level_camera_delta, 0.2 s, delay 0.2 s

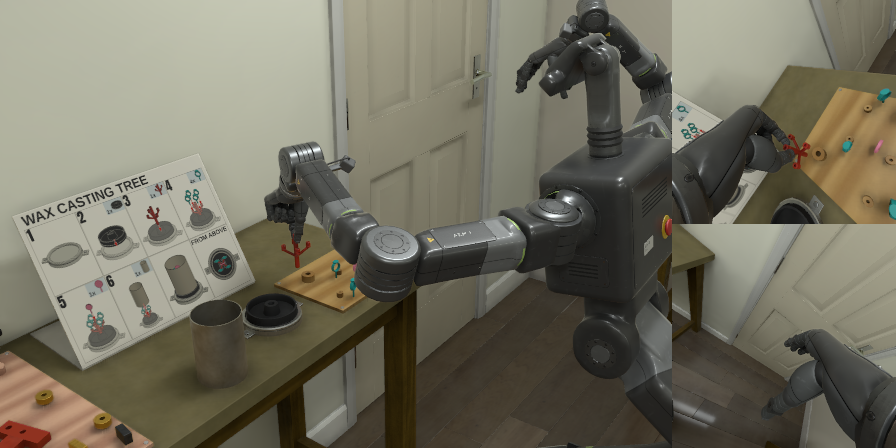R 493 507 1884, 0 100 0, -78 0 62, 96, tips 15 -12 123, 21 106 124, 4 106 125, -13 107 122, -28 104 102. L -110 677 1455, -1 100 0, 39 0 -92, 0, tips 15 -36 125, 16 -57 125, 7 -44 67, -10 -41 59, -22 -41 54. Base. Camera 787, -2 41 91, 100 4 0

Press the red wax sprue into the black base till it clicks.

R500500500500500500500 L484492447504505500501t501495498i501506498m500500499r500499499l500500500 B500500500
